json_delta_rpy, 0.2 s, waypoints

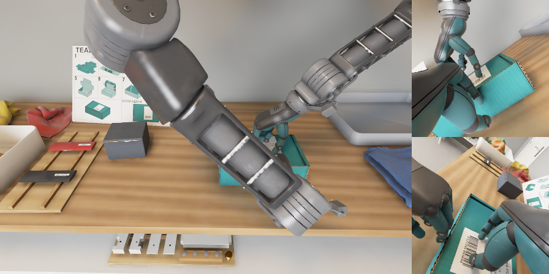R -85 -32 86, 0 0 -100, 52 86 0, 16, tips 15 26 124, 14 70 126, 7 44 74, -10 40 66. L -160 0 49, 41 -20 -89, -80 39 -46, 11, tips 15 -28 124, 15 -65 126, 7 -43 74, -10 -40 66. Base. Camera -486 324 471, 76 -33 -55, -41 -91 -1

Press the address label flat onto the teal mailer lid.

{"right": {"position": {"x": -15.7, "y": 2.7, "z": -8.0}, "rotation": {"roll": -1.1, "pitch": 0.8, "yaw": 0.4}, "thumb": {"thumb_x": -0.2, "thumb_y": -0.2, "thumb_z": 0.0}, "index": {"index_x": 2.0, "index_y": -1.0, "index_z": 1.0}, "middle": {"middle_x": -0.1, "middle_y": 0.0, "middle_z": 0.0}, "ring": {"ring_x": 0.0, "ring_y": 0.0, "ring_z": 0.1}}, "left": {"position": {"x": -0.1, "y": 0.5, "z": -0.1}, "rotation": {"roll": 0.0, "pitch": 0.1, "yaw": 0.0}, "grip": 0.13, "thumb": {"thumb_x": -0.1, "thumb_y": -0.3, "thumb_z": -0.3}, "index": {"index_x": -0.9, "index_y": -3.0, "index_z": 0.0}, "middle": {"middle_x": -0.1, "middle_y": -0.5, "middle_z": -0.7}, "ring": {"ring_x": 0.0, "ring_y": -0.3, "ring_z": -0.5}}}
